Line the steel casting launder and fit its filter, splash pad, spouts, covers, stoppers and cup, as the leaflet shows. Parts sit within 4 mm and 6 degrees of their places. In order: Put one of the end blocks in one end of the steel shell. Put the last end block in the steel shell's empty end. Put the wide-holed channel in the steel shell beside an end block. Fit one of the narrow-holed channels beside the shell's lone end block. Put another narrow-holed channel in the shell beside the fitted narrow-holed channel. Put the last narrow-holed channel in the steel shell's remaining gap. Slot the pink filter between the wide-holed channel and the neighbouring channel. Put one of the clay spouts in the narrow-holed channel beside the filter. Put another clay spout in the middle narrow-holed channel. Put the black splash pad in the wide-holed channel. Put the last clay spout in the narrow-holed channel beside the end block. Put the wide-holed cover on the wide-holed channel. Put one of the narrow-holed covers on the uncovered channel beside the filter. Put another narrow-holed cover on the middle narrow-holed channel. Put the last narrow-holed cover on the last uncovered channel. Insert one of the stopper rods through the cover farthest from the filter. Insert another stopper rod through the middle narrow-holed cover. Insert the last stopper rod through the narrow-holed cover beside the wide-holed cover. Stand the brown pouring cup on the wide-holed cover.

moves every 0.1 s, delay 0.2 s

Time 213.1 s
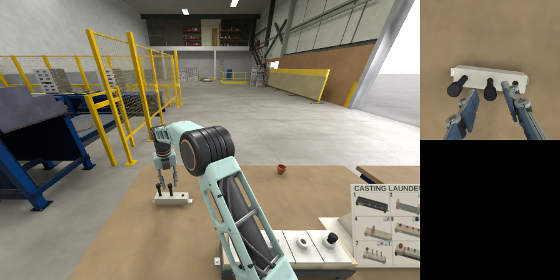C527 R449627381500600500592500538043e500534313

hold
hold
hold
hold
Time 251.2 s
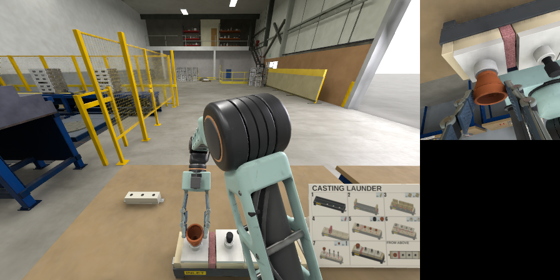C527 R489613317499572431600500499054e513515294

R500502500500500500500
hold
hold
R500500500
hold
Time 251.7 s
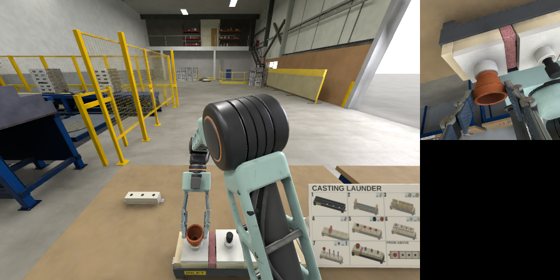C527 R489613317499572430600500499054e513515295

hold
hold
R500500500500500500513
hold
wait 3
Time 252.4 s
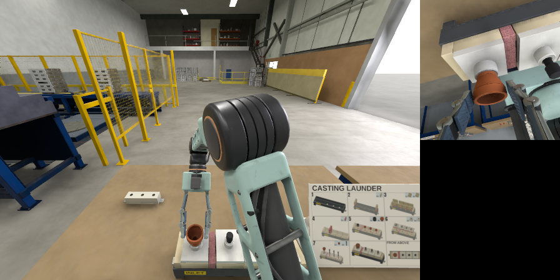C527 R489613317499572430600500499066e513515295

hold
R500490503
R501478506500500500532
R501464511
R501456515
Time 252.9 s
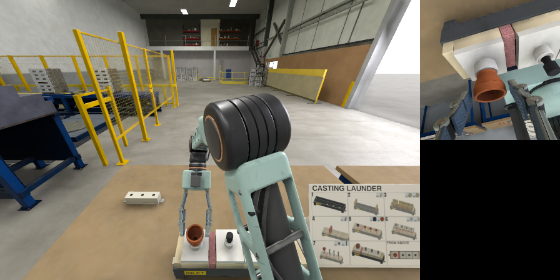C527 R489610317499572430600500499067e513515294

R501456519
R501459521
R500469517
R500480511
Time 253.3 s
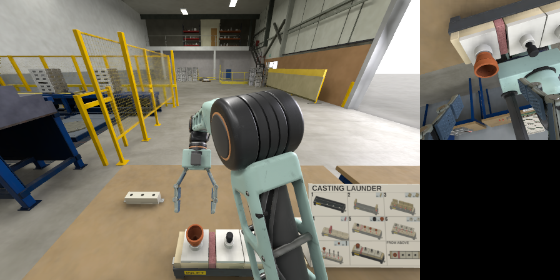C527 R490592325499572431600500499099e515514293

R500490505
hold
hold
hold
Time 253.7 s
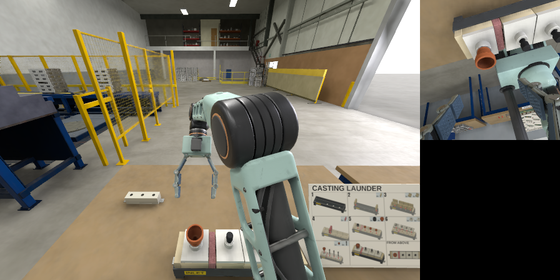C527 R490585329499572431600500499099e515515295

hold
hold
hold
hold
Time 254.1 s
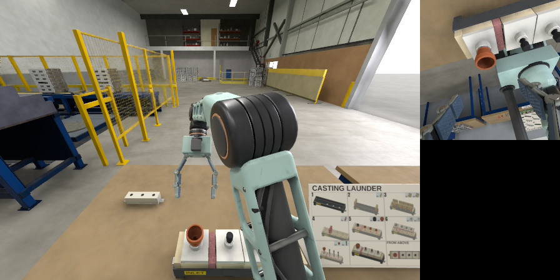C527 R490585329499572430600500499099e515515295

hold
hold
hold
hold
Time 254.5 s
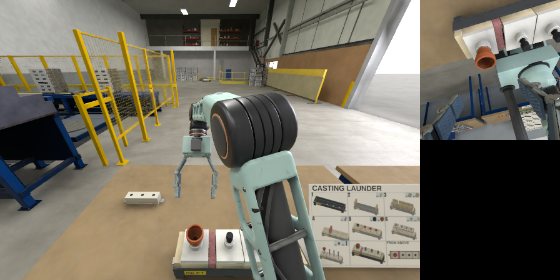C527 R490585329499572430600500499099e515515295

done
